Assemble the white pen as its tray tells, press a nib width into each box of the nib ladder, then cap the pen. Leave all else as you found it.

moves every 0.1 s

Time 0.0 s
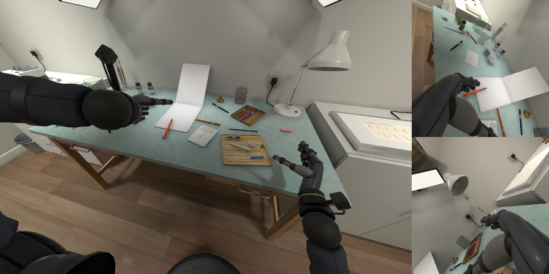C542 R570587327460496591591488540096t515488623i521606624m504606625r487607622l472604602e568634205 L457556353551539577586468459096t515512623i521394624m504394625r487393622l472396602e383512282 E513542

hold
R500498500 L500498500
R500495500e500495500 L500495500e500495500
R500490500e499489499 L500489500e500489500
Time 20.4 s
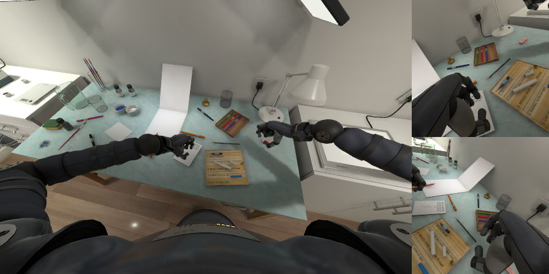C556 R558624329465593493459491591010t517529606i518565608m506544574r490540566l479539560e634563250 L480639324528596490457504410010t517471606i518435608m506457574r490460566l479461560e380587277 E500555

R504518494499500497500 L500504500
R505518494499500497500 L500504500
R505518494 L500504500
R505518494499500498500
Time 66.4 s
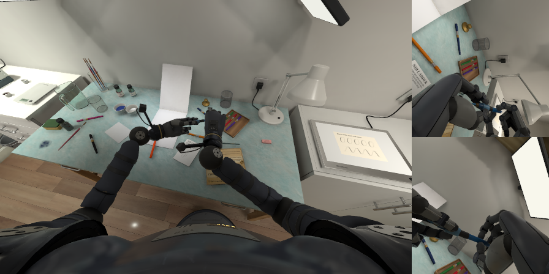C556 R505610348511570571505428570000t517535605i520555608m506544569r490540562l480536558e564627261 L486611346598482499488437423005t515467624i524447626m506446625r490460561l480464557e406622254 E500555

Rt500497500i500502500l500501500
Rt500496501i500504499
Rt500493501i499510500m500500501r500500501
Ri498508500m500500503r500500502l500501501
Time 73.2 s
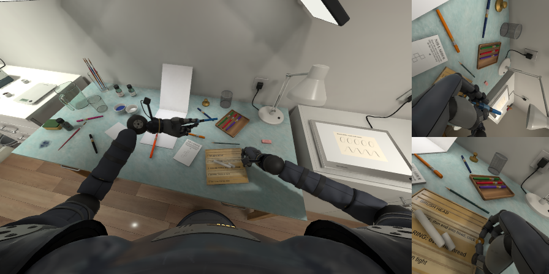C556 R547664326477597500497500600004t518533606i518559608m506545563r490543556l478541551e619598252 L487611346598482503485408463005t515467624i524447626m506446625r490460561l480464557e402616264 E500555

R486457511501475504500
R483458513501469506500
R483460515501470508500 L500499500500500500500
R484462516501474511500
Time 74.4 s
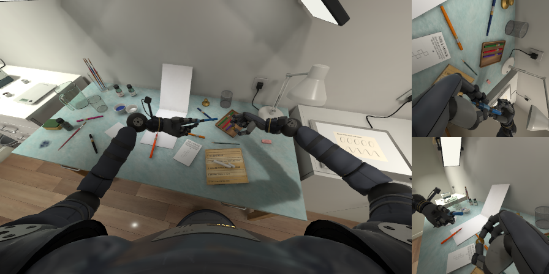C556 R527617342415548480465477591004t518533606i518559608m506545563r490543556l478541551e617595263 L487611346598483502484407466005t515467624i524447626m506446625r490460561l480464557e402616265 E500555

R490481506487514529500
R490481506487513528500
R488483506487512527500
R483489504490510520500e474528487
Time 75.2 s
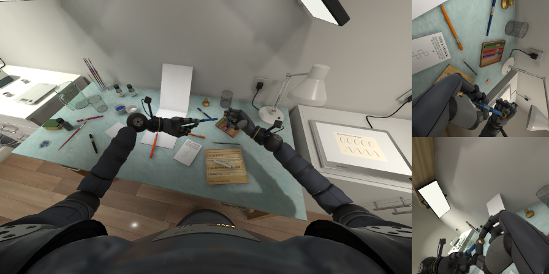C556 R516606346400494499499491600004t518533606i518559608m506545563r490543556l478541551e603613254 L487611346598483502484407466005t515467624i524447626m506446625r490460561l480464557e402616265 E500555

hold
Rl501499502
hold
hold
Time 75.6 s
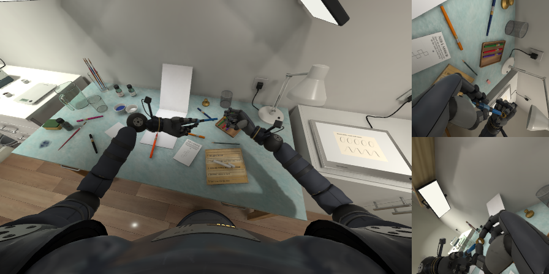C556 R516606346400495498499491600004t518533606i518559608m506545563r490543556l479541552e603613254 L487611346598483502484407466005t515467624i524447626m506446625r490460561l480464557e402616265 E500555

Rl501499501
hold
Rl501499501
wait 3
R493501501500500499500
R487502501500499499500
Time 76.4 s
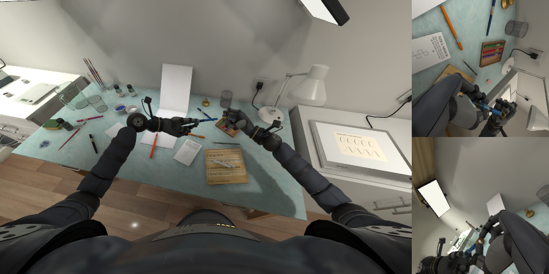C556 R514606346400495498499491600004t518533606i518559608m506545563r490543556l479539553e603613254 L487611346598483502484407466005t515467624i524447626m506446625r490460561l480464557e402616265 E500555

R487502501
R490502500
R495501500
hold
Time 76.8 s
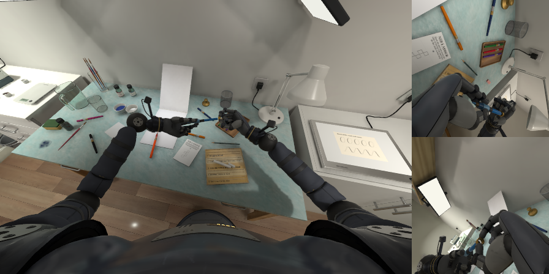C556 R511607347400496498498491600004t518533606i518559608m506545563r490543556l479539553e601614256 L487611346598483502484407466005t515467624i524447626m506446625r490460561l480464557e402616265 E500555

R500500500
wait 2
R499500499
R498500499
R497500499
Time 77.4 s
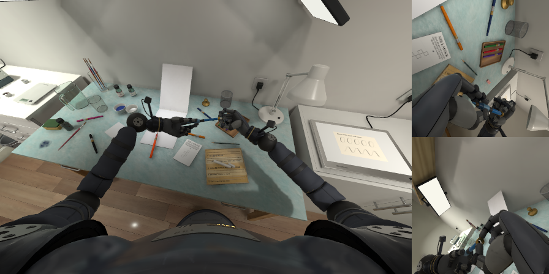C556 R510607346400496498498491600004t518533606i518559608m506545563r490543556l479539553e601614256 L487611346598483502484407466005t515467624i524447626m506446625r490460561l480464557e402616265 E500555

R495500500
R494501500
R494501500
R496501500
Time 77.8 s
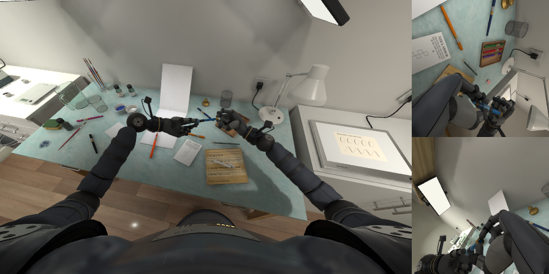C556 R508607346400495498498491600004t518533606i518559608m506545563r490543556l479539553e600615257 L487611346598483502484407466005t515467624i524447626m506446625r490460561l480464557e402616265 E500555

hold
hold
hold
R493501500
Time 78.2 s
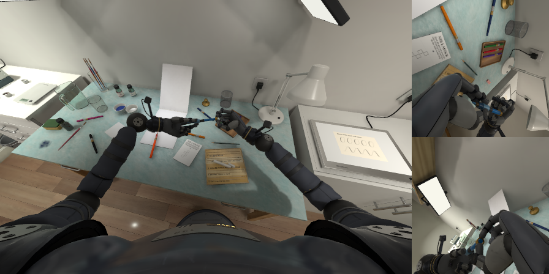C556 R508608346400496498498491600004t518533606i518559608m506545563r490543556l479539553e599615257 L487611346598483502484407466005t515467624i524447626m506446625r490460561l480464557e402616265 E500555

R486502500
R482503499
R482503500
R483503500
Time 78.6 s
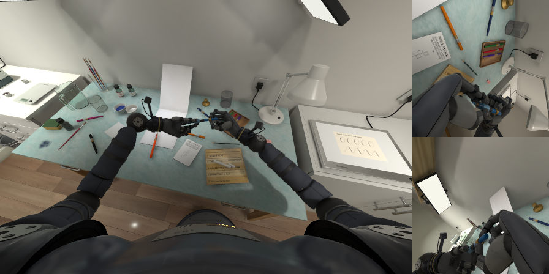C556 R500609346400495497498491600004t518533606i518559608m506545563r490543556l479539553e596617259 L487611346598483502484407466005t515467624i524447626m506446625r490460561l480464557e402616265 E500555

R484502500
R491502500
R497501499
hold
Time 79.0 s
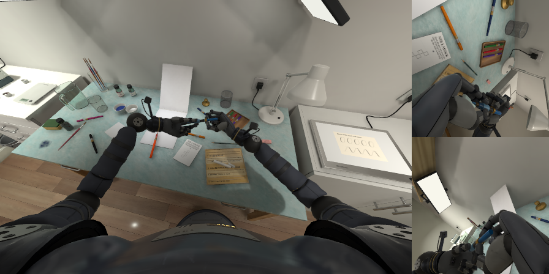C556 R497610346400495498498491600004t518533606i518559608m506545563r490543556l479539553e593618260 L487611346598483502484407466005t515467624i524447626m506446625r490460561l480464557e402616265 E500555

hold
R499500500
R498500500
R497499500
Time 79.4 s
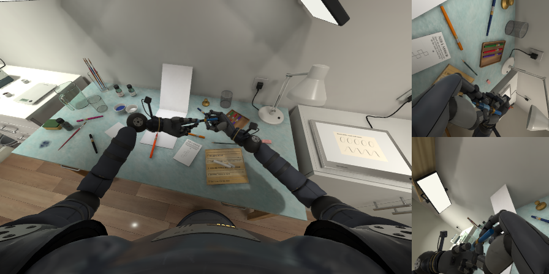C556 R496610346400496498498491600004t518533606i518559608m506545563r490543556l479539553e593618260 L487611346598483502484407466005t515467624i524447626m506446625r490460561l480464557e402616265 E500555

R498498500
R499499499
R500501499
R500502499
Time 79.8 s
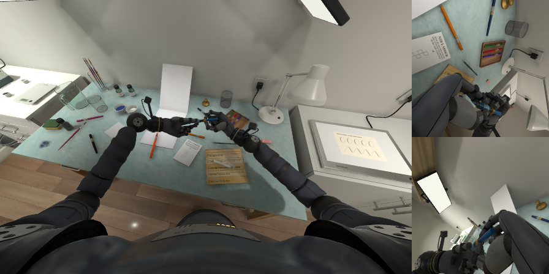C556 R496610346400496498498491600004t518533606i518559608m506545563r490543556l479539553e593618261 L487611346598483502484407466005t515467624i524447626m506446625r490460561l480464557e402616265 E500555

R500502501
R499500502
R499499502
R500498500
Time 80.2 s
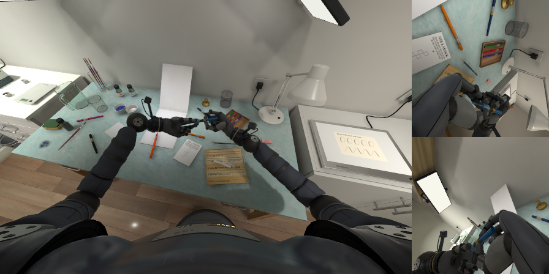C556 R495610347400495498498491600004t518533606i518559608m506545563r490543556l479539553e592618261 L487611346598483502484407466005t515467624i524447626m506446625r490460561l480464557e402616265 E500555

R499498499
R498500499
R497501499
R497501500
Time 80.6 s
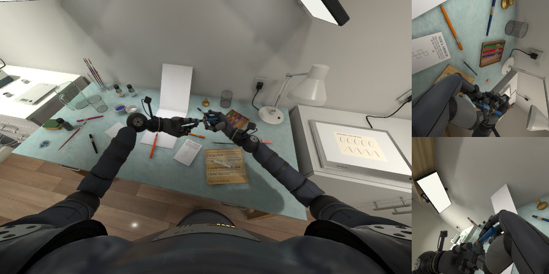C556 R495610346400495498498491600004t518533606i518559608m506545563r490543556l479539553e592618261 L487611346598483502484407466005t515467624i524447626m506446625r490460561l480464557e402616265 E500555

hold
R500500500
hold
R500500499
R496501499
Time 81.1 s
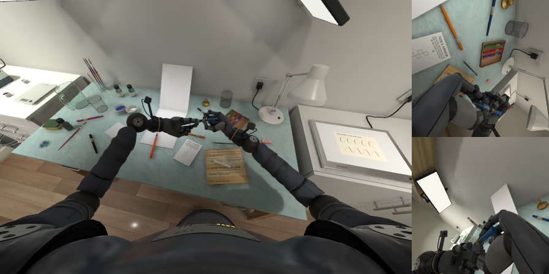C556 R494610346400495498498491600004t518533606i518559608m506545563r490543556l479539553e592618261 L487611346598483502484407466005t515467624i524447626m506446625r490460561l480464557e402616265 E500555

R493501500
R494501500
hold
hold
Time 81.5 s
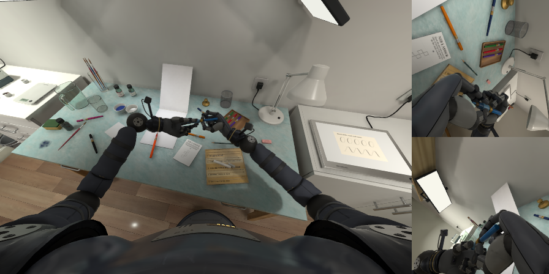C556 R492610346400496497498491600004t518533606i518559608m506545563r490543556l479539553e590619262 L487611346598483502484407466005t515467624i524447626m506446625r490460561l480464557e402616265 E500555

hold
Rt500502499i501496499l500500501
Rt500500499i500499500l500500501
Rt500498500i500502500l501500500
Rt500497500i499503499l501500500
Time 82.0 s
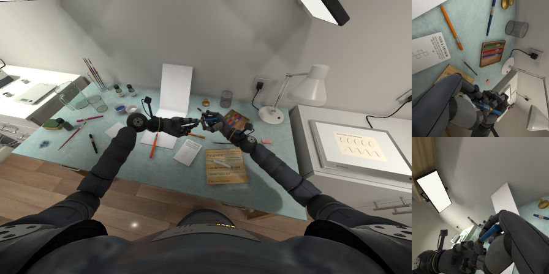C556 R492610346400496498498491600005t518532606i518560609m506545563r490543556l479539554e590619262 L487611346598483502484407466005t515467624i524447626m506446625r490460561l480464557e402616265 E500555

Rt500496500i500504499
Rt499495500i499506499m500499503r500499502l500500501
Rt500497500m500499506r500498504l500500503
Rt500499500r500499503l500499503
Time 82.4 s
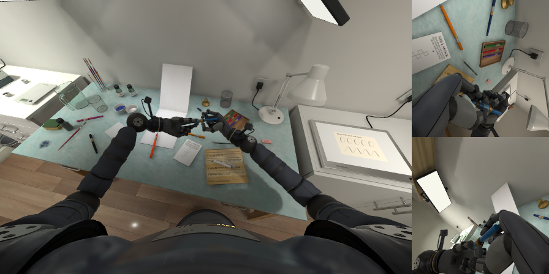C556 R492610346400496498498491600013t517527606i517566607m506544566r490542558l479539555e590619262 L487611346598483502484407466005t515467624i524447626m506446625r490460561l480464557e402616265 E500555

Rm500500506r500499506l500500502
Rm500500506r500499505l500500502
Rr500499505
Rl500500502
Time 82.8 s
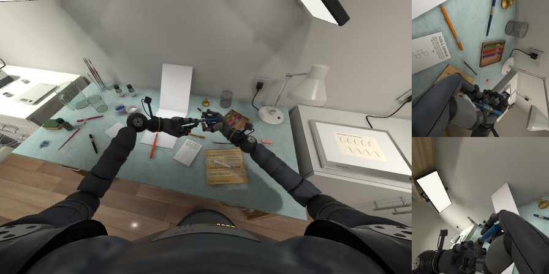C556 R492610346400496498498491600013t518527606i517567607m506543573r490540564l479539558e590619262 L487611346598483502484407466005t515467624i524447626m506446625r490460561l480464557e402616265 E500555

R504502500
R510505501l500500501
R517512501l500500501
R525519502e502503487
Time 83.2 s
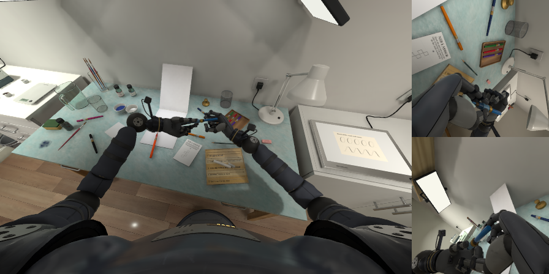C556 R496613347400496498498491600013t518527606i517567607m506543574r490540566l478539559e590620259 L487611346598483502484407466005t515467624i524447626m506446625r490460561l480464557e402616265 E500555

R531523501503499494500e511497490
R534523497507496485500
R532521493511494477500
R528516491513493473500
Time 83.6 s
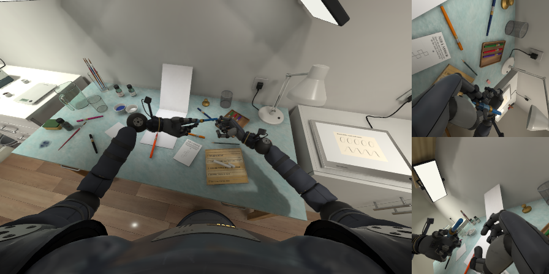C556 R510623345401516493491483598013t518527606i517567607m506543574r490540566l478539559e599615257 L487611346598483502484407466005t515467624i524447626m506446625r490460561l480464557e402616265 E500555

R524512489514493471500
R522511489514493471500
R521512488514493471500
R521513488514493470500
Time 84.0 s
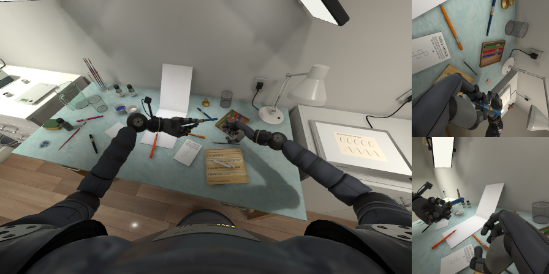C556 R520630340418557492471472591013t518527606i517567607m506543574r490540566l478539559e615600260 L487611346598483502484407466005t515467624i524447626m506446625r490460561l480464557e402616265 E500555

R518513488512496473500e526457512
R513511490508500480500e518466509
R508509490505502485500e509486499
R506509490505502487500e501505489
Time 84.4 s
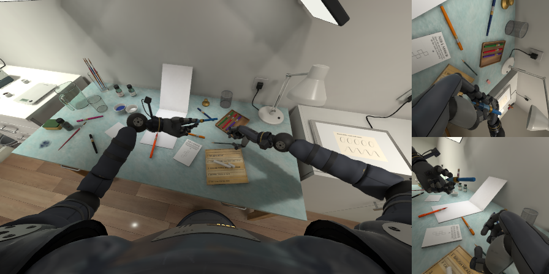C556 R527636336441581499459472587013t518527606i517567607m506543574r490540566l478539559e623587262 L487611346598483502484407466005t515467624i524447626m506446625r490460561l480464557e402616265 E500555

R506510490504504486500e496518482
R504513489503509486500e488532473
R503516488502514486500e478544466
R502518487501518486500e469549462
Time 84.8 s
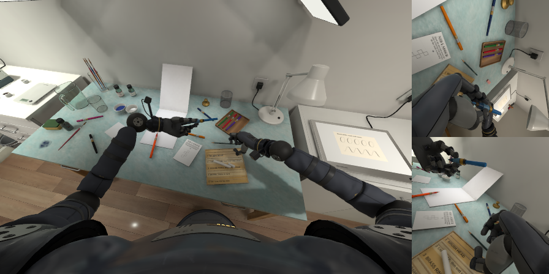C556 R530642331459591508465476590013t518527606i517567607m506543574r490540566l478539559e618600251 L487611346598483502484407466005t515467624i524447626m506446625r490460561l480464557e402616265 E500555

R498520486499525488500e457552460
R495521485498530491500e445552460
R493521485498533493500e437547461
R491520485498534495500e432539465
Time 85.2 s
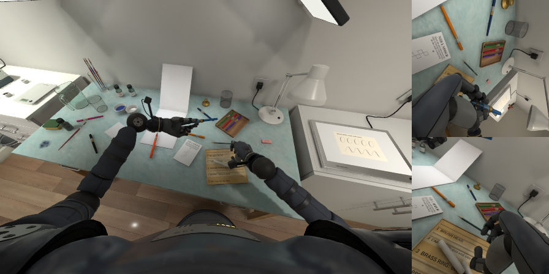C556 R529651326477596519501481598013t518527606i517567607m506543574r490540566l478539559e597620235 L487611346598483502484407466005t515467624i524447626m506446625r490460561l480464557e402616265 E500555

R490520485498534495500e430530470
R490519486497530495500
R492511491498518497500
R496504497
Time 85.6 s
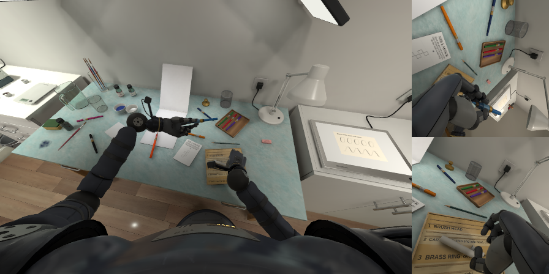C556 R527658321490597522538483591013t518527606i517567607m506543574r490540566l478539559e573629225 L487611346598483502484407466005t515467624i524447626m506446625r490460561l480464557e402616265 E500555

hold
hold
hold
hold
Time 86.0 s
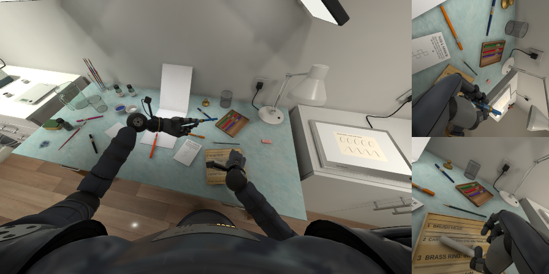C556 R526658320491597522540483590013t518527606i517567607m506543574r490540566l478539559e572629225 L487611346598483502484407466005t515467624i524447626m506446625r490460561l480464557e402616265 E500555

hold
R499500500
hold
hold
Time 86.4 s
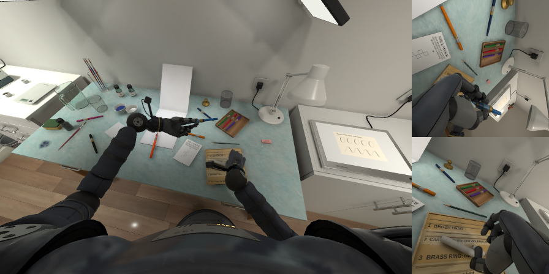C556 R526658320491597522539483590013t518527606i517567607m506543574r490540566l478539559e572629225 L487611346598483502484407466005t515467624i524447626m506446625r490460561l480464557e402616265 E500555

R498501500499500499500
R492511504493500497500e492503517
R487522508486500495500e490504535
R486526509485500494500e492503541
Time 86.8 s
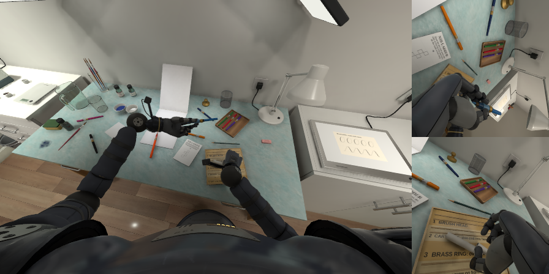C556 R523663322495599512539490592013t518527606i517567607m506543574r490540566l478539559e569631233 L487611346598483502484407466005t515467624i524447626m506446625r490460561l480464557e402616265 E500555

R488525507487500495500e494501534
R494521503492500497500e497500519
R498516500
R500509499
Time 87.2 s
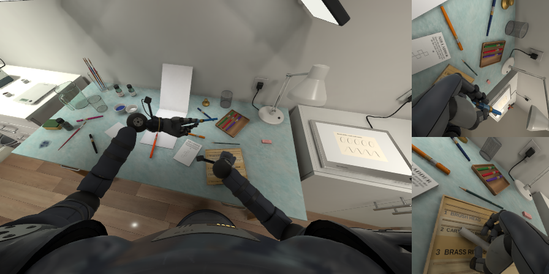C556 R520672323500600500539500592013t518527606i517567607m506543574r490540566l478539559e567631242 L487611346598483502484407466005t515467624i524447626m506446625r490460561l480464557e402616265 E500555

hold
hold
hold
hold
R501500500
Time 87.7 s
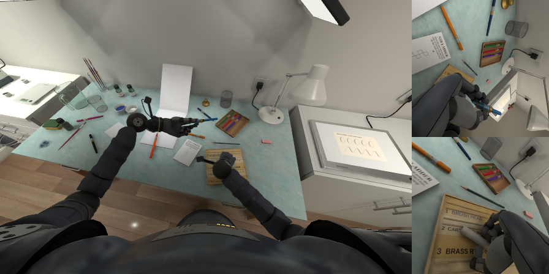C556 R520673323500600500539500592013t518527606i517567607m506543574r490540566l478539559e567631242 L487611346598483502484407466005t515467624i524447626m506446625r490460561l480464557e402616265 E500555

R502500500
hold
hold
hold
Rt500505500i501495500
